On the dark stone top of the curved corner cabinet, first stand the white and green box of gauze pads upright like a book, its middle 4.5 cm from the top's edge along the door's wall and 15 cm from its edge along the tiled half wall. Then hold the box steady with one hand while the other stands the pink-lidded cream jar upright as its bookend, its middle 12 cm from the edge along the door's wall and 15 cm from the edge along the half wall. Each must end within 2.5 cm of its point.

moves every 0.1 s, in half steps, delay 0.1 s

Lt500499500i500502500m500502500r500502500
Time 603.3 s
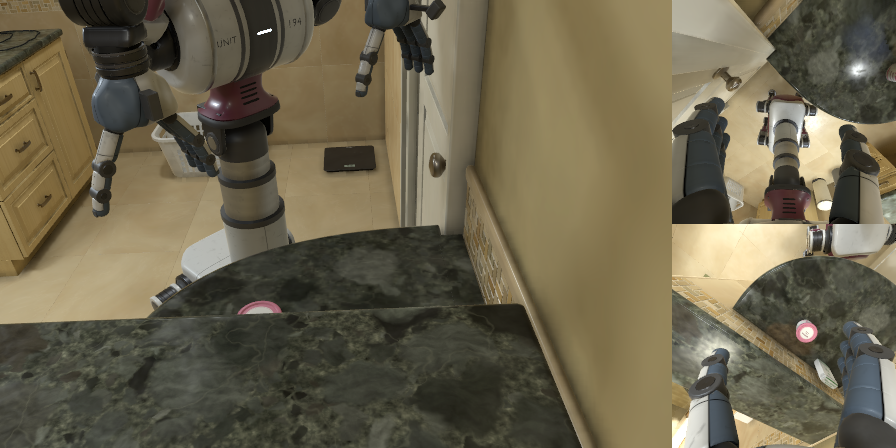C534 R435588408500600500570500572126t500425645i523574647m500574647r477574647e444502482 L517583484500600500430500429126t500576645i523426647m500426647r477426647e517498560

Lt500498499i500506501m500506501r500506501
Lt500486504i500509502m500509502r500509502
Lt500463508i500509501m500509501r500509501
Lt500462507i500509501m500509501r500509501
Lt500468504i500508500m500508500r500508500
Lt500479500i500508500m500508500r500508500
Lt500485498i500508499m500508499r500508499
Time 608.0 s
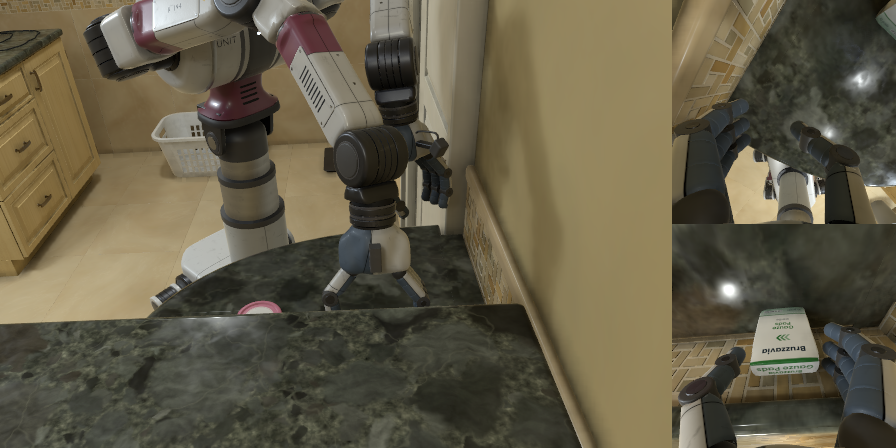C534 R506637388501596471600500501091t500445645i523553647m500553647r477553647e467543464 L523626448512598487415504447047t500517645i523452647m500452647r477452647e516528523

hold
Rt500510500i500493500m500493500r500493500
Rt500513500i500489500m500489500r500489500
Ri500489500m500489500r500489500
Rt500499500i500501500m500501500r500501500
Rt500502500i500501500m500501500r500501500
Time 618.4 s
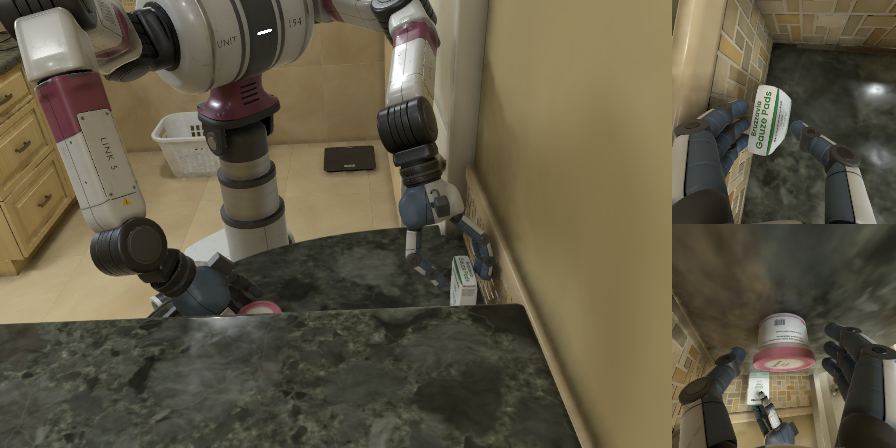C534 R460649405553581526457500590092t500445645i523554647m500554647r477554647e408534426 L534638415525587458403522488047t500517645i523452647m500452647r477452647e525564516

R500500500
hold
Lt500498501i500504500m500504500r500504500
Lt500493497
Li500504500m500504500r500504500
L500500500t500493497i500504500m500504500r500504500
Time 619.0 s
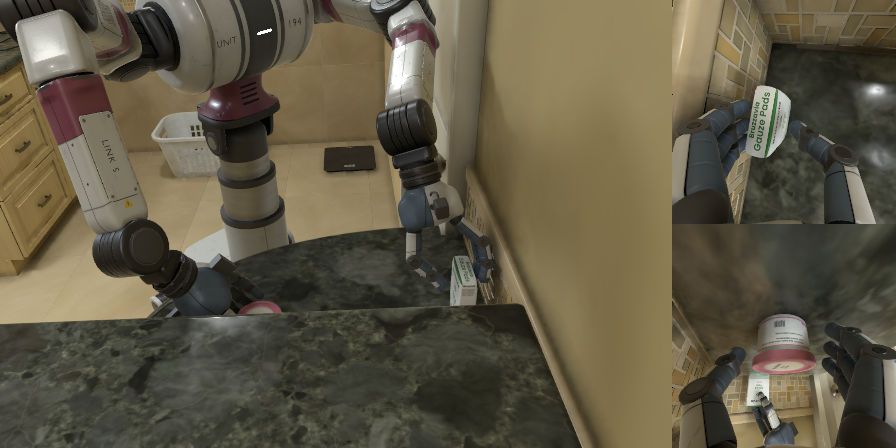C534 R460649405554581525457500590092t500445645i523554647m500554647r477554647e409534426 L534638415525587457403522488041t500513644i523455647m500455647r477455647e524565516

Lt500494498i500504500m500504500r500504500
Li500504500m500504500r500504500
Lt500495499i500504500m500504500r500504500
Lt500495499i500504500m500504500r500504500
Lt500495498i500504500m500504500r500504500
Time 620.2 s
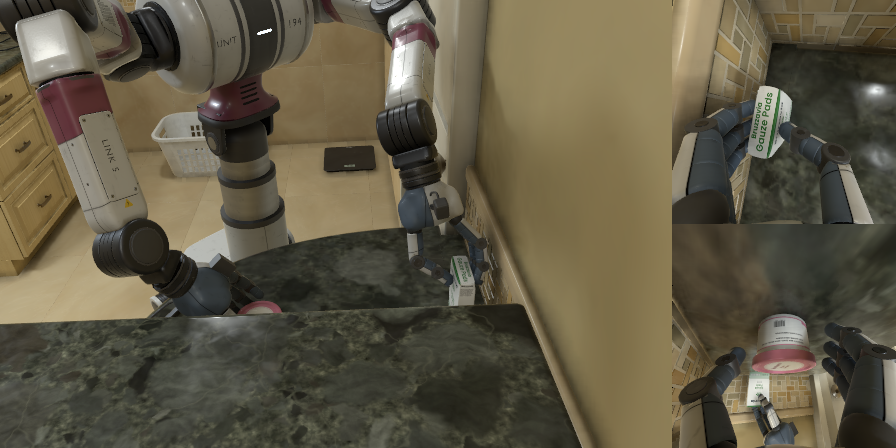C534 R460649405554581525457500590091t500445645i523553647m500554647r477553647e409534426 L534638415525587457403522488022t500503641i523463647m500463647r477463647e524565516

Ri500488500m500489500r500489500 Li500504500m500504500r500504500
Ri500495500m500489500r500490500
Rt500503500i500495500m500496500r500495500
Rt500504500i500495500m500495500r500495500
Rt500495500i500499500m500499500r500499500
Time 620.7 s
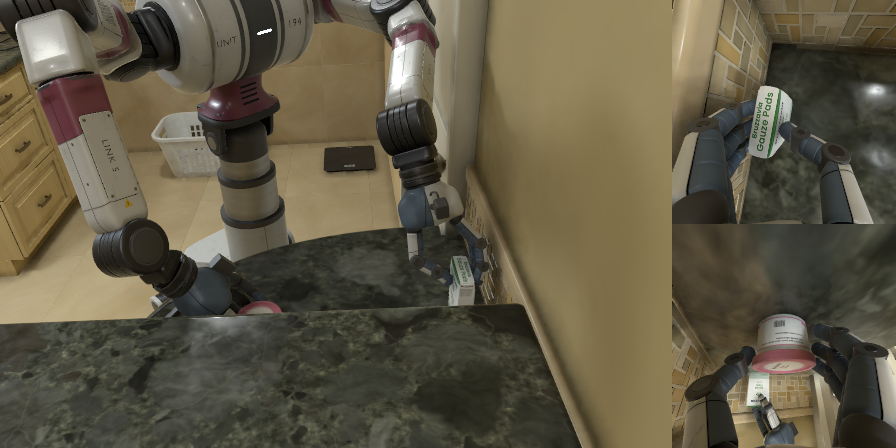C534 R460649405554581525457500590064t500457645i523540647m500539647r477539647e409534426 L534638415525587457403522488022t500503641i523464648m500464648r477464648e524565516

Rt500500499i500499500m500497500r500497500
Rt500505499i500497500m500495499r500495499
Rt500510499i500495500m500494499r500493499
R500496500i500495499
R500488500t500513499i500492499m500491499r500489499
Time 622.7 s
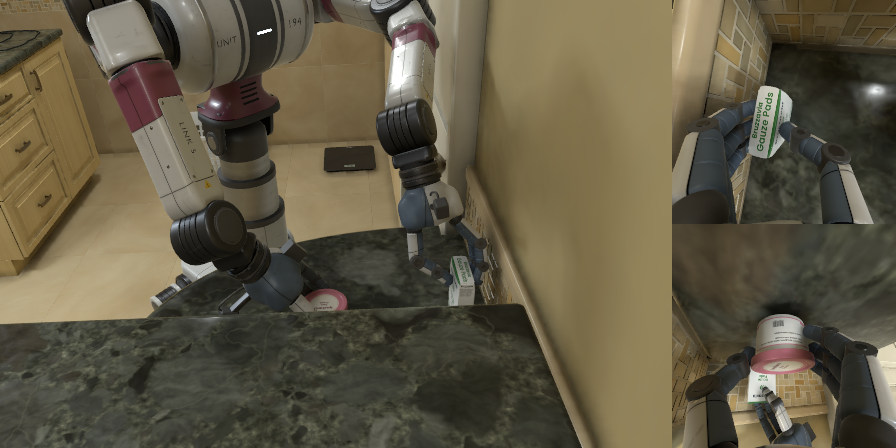C534 R488646407553581526457500590058t500459645i523530646m500535647r477536647e427536431 L534638415525587457403522488022t500503641i523464648m500464648r477464648e524565516

R601500507
R597500508t500508500m500493499
R583506509i500500499
R564512512
R543514512t500509499
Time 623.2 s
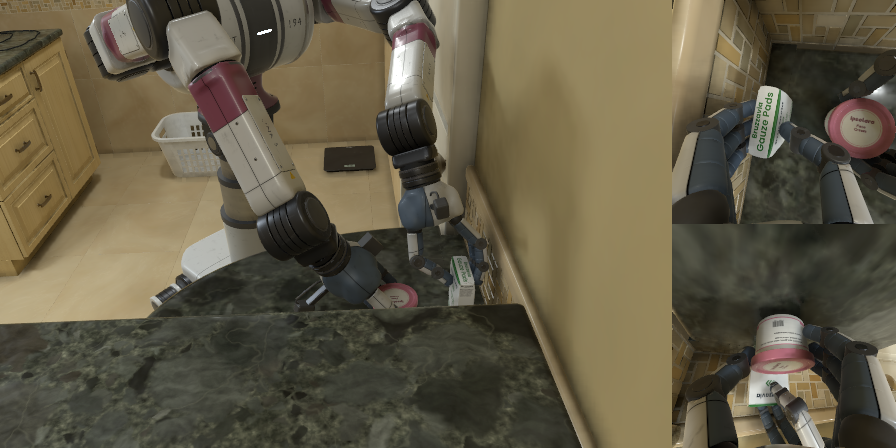C534 R513646410553581526457500590059t500458645i523529646m500535647r477536647e445544438 L534638415525587457403522488022t500503641i523464648m500464648r477464648e524565516

R527514509t500511498i500498500m500492498r500490498
R513508506t500512498
Rr500489498
Rt500511499m500492499r500490498
Rt500510499i500499500
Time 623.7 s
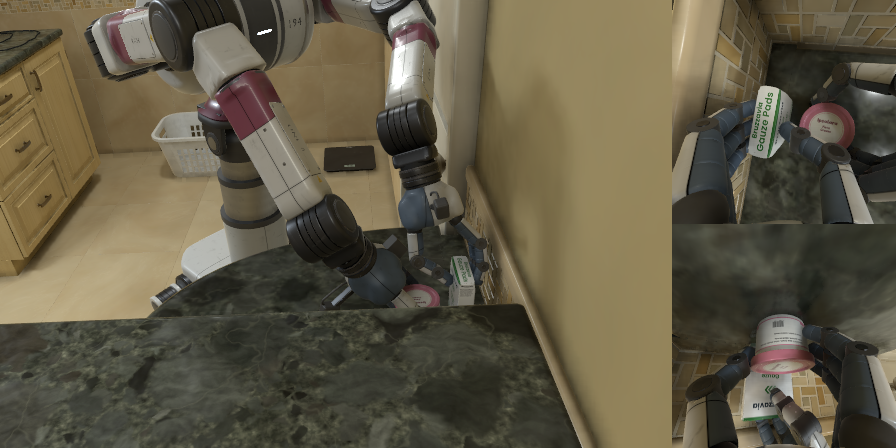C534 R520649412553581525457500590058t500459645i523529646m500535647r477536647e449548440 L534638415525587457403522488022t500503641i523464648m500464648r477464648e524565516

Rt500509499m500493499r500491498
Rr500491499
Rt500505500i500499500m500496500r500495500
Rt500501500i500499500m500499500r500499500
R500502500t500499500i500501500m500501500r500501500
Rt500498500i500503500m500503500r500502500
Rt500497500i500505500m500504500r500504500
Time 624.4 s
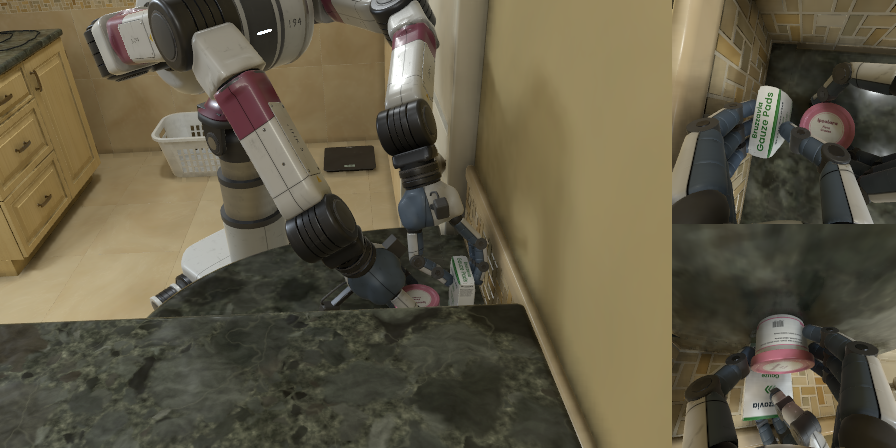C534 R520649412554581525457500590061t500457645i523529646m500536647r477537647e449548439 L534638415525587457403522488022t500503641i523464648m500464648r477464648e524565516

R500500500t500493500i500511500m500509500r500508500
Rt500485500i500520501m500515500r500514500
Rt500489500
Rt500495500i500512500r500508499
Rm500503499r500503499
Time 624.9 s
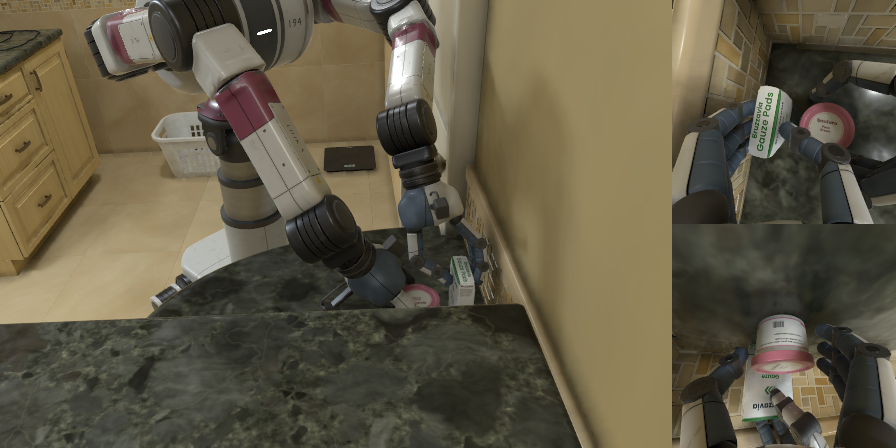C534 R520649412554581525457500590085t500446645i523547647m500549647r477549647e449548439 L534638415525587457403522488022t500503641i523464648m500464648r477464648e524565516

hold
hold
R495492498
R485476493
R470456488e473458495
R456438487e462442495
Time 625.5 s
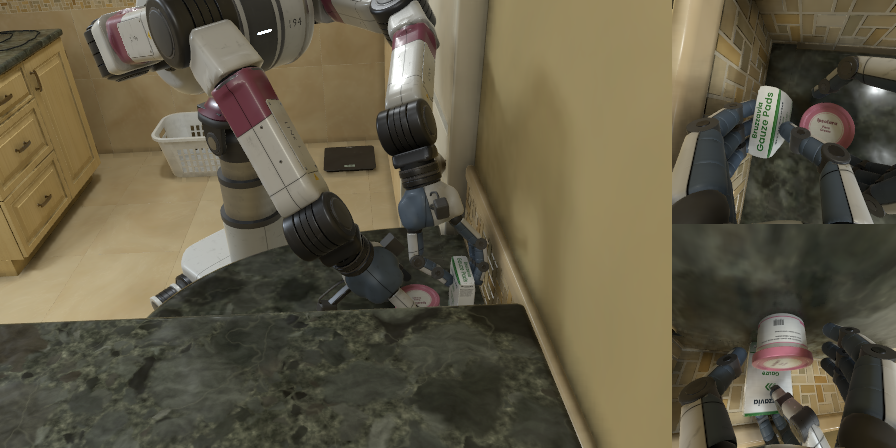C534 R519647412553581525457500590088t500446645i523552647m500552646r477552646e448546439 L534638415525587457403522488022t500503641i523464648m500464648r477464648e524565516

R441434490e451434495
R429438499e447430501
R424448507
R428460512
R447472512
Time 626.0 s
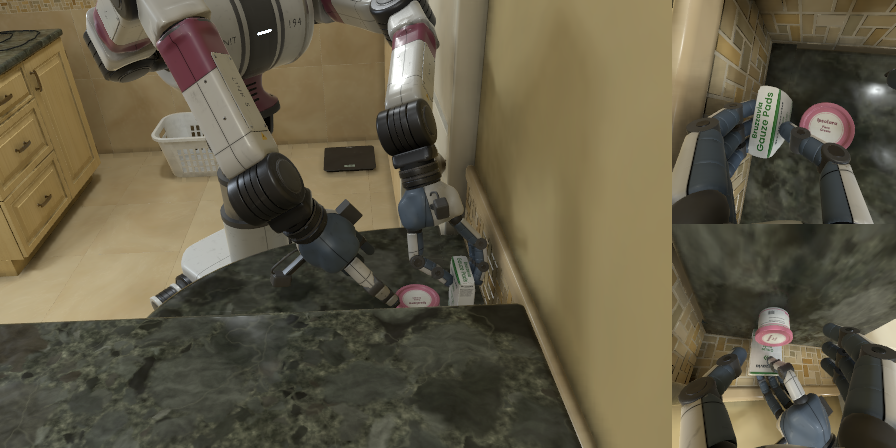C534 R503632410554580525457501590088t500446645i523552647m500552646r477552646e435529439 L534638415525587458403522488022t500503641i523464648m500464648r477464648e524565516

R472488506
hold
hold
hold
Lt500530504i500508499m500508499r500508499
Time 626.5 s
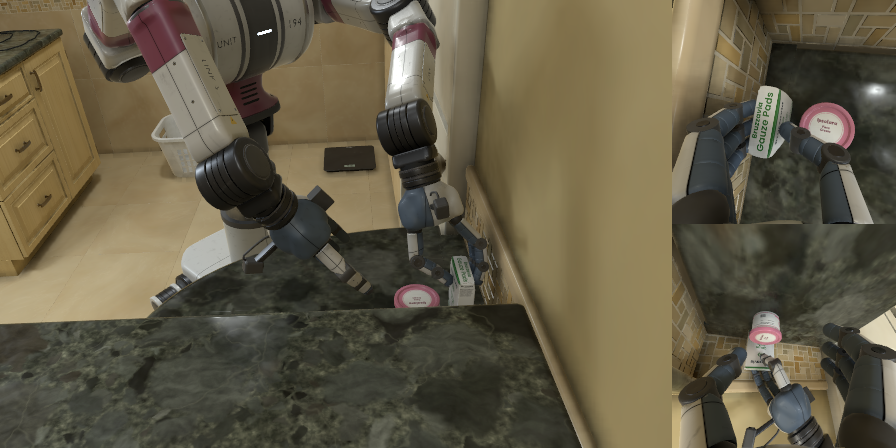C534 R496628412554581525457500590088t500446645i523552647m500552646r477552646e430523440 L534638415525587457403522488022t500503641i523464648m500464648r477464648e524565516

L500498500t500547502i500500499m500500499r500500499
Lt500554499i500491499m500491499r500491499
L500496500t500531499i500487500
L500486506t500510500m500490500r500491500
L499472513t500498501
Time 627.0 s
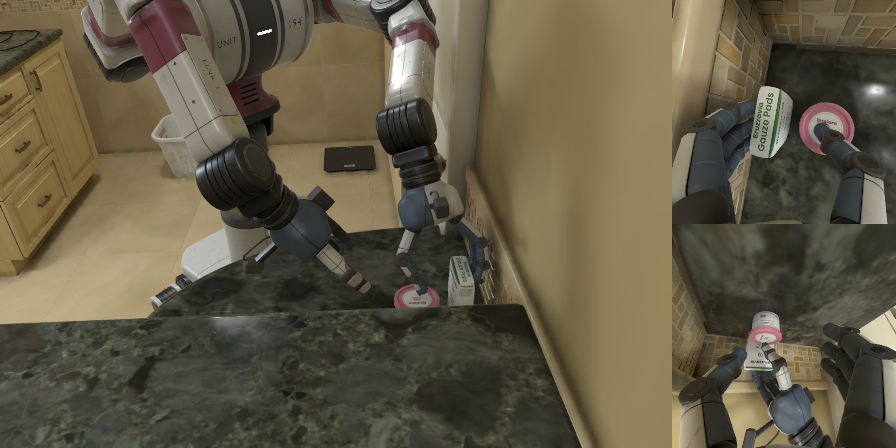C534 R496628412553581525457500590088t500446645i523552647m500552646r477552646e430523440 L534638415525587458403522488071t500549644i523460647m500460647r477460647e524565516

L497454525t500495501m500498500r500498500
L489440532
L469434537
L448436539e509434524
L443444536e504444522
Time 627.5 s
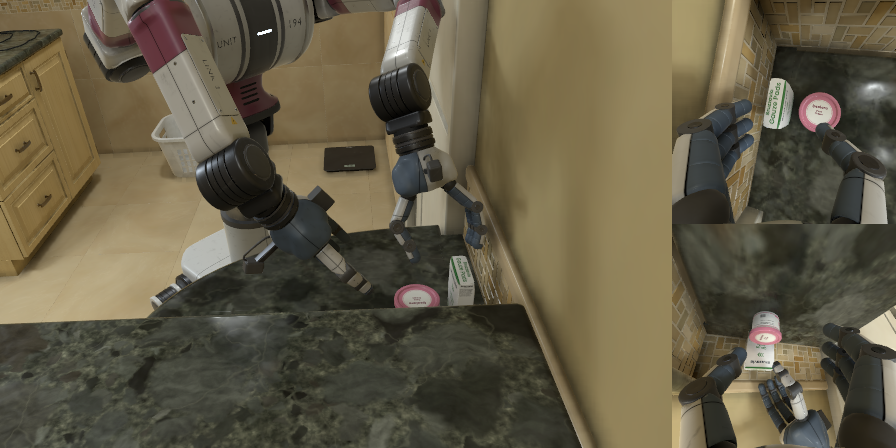C534 R496628412553581525457500590088t500446645i523552647m500552646r477552646e430523440 L531625422525587457403522488073t500547645i523456647m500456647r477456647e529551521

L451456529e499458515
L472476517
L489492504
L498500501
hold
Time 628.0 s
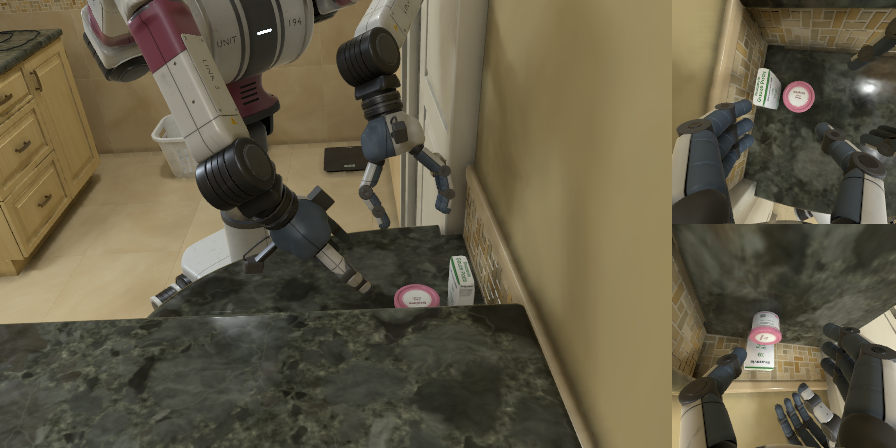C534 R496628412554581525457500590088t500446645i523552647m500552646r477552646e430523439 L521616428525587457403522488073t500546645i523456647m500456647r477456647e530541525

hold
hold
hold
hold
hold
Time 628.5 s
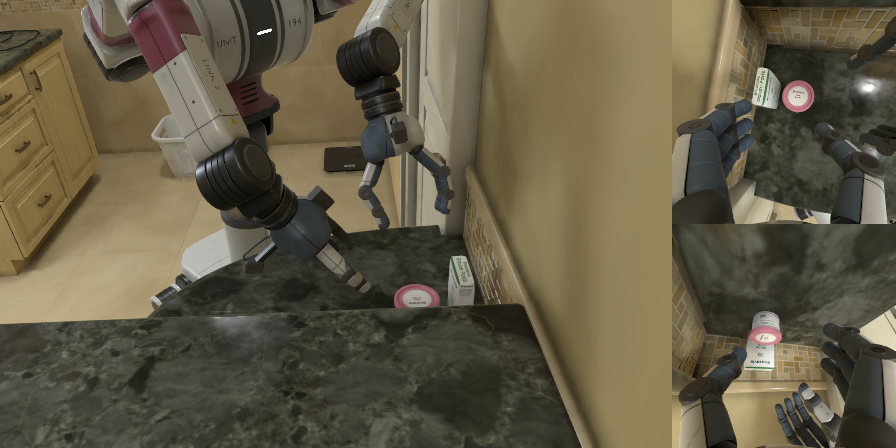C534 R496628412554581525457500590088t500446645i523552647m500552646r477552646e430523440 L521616428525587457403522488073t500546645i523456647m500456647r477456647e530542525

hold
hold
hold
hold
hold
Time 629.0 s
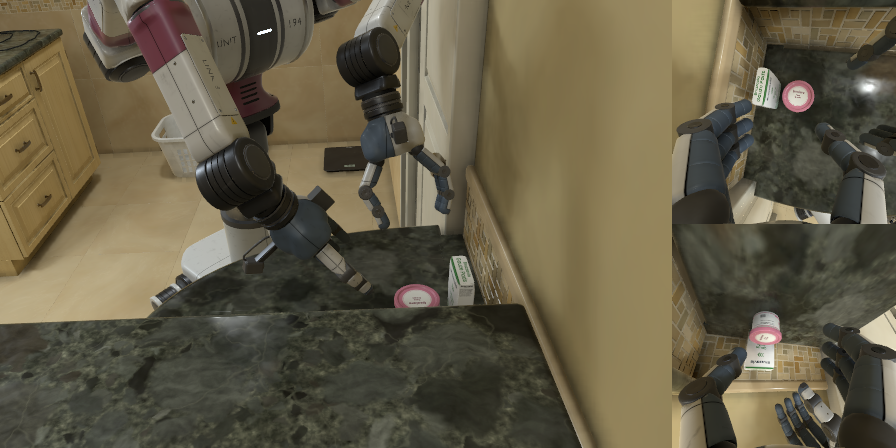C534 R496628412554581525457500590088t500446645i523552647m500552646r477552646e430523440 L521616428525587457403522488073t500546645i523456647m500456647r477456647e530542525

done
